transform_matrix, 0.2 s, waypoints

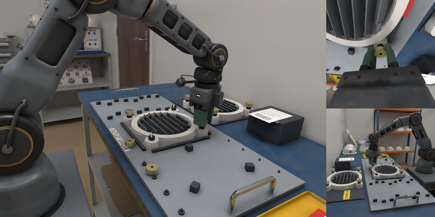R 535 13 865, -1 1 -100, 90 43 0, 27. Base. Camera 132 -475 1129, 45 82 -35, 88 -47 3
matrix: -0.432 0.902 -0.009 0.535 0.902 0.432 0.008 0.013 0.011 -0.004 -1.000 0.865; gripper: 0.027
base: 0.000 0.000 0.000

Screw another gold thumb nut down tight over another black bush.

matrix: 0.034 0.999 -0.016 0.534 0.999 -0.034 0.001 0.013 0.000 -0.016 -1.000 0.863; gripper: 0.000
